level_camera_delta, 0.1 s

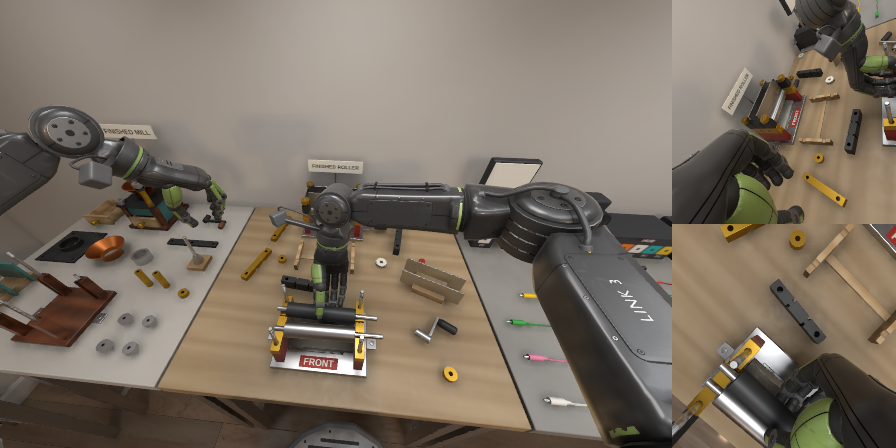R -33 451 235, -5 62 -79, -7 78 62, 24, tips 16 27 124, 21 66 126, 4 65 125, -13 62 122, -28 61 110. L -273 317 368, 0 100 0, -81 0 -58, 29, tips 15 -25 125, 21 -69 126, 5 -69 125, -12 -70 121, -27 -71 110. Base. Camera 550, 0 67 74, 100 0 0

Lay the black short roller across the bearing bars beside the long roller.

R500504500500498500485t500526491i499482494m500493497r501495498l500500500 L500500500500500500499t500500500i500499500m500500500l500500500 B500500500
